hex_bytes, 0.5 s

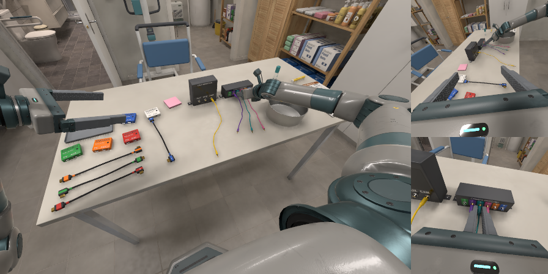R 198 519 783, -30 58 76, 93 0 37, 14. L -285 297 380, 60 46 66, 72 6 -69, 128. Base. Camera 555, 0 75 66, 100 0 0

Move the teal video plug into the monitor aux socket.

7F180084F800800800E4A800800800800800800000800800800
